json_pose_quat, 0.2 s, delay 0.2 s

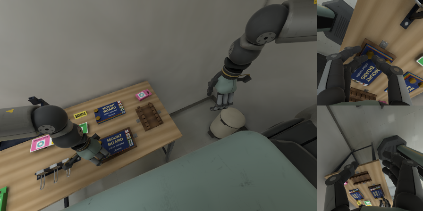R 333 -376 229, 0 0 -100, -98 18 0, 60, tips 0 -39 145, 23 38 146, 0 38 146, -23 38 146. L 352 182 64, 0 0 -100, 86 52 0, 7, tips 0 12 145, 23 -29 147, 0 -13 147, -23 -29 146. Base. Head -22 55. Camera 120 -28 655, 53 -21 -82, -37 -93 0
{"right": {"position": [0.333, -0.376, 0.229], "rotation": [0.001, -0.641, 0.767, -0.001], "gripper": 0.060, "thumb": [0.000, -0.039, 0.145], "index": [0.023, 0.038, 0.146], "middle": [0.000, 0.038, 0.146], "ring": [-0.023, 0.038, 0.146]}, "left": {"position": [0.352, 0.182, 0.064], "rotation": [0.002, 0.491, 0.871, 0.001], "gripper": 0.007, "thumb": [0.000, 0.012, 0.145], "index": [0.023, -0.029, 0.147], "middle": [0.000, -0.013, 0.147], "ring": [-0.023, -0.029, 0.146]}, "base": [0.000, 0.000, 0.000], "head": [-0.380, 0.961]}

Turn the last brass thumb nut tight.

{"right": {"thumb": [0.000, -0.040, 0.145], "ring": [-0.023, 0.039, 0.146]}, "left": {"position": [0.353, 0.179, 0.064], "rotation": [0.001, 0.048, 0.999, -0.001], "thumb": [0.000, 0.013, 0.145], "index": [0.023, -0.030, 0.146], "middle": [0.000, -0.012, 0.147]}}
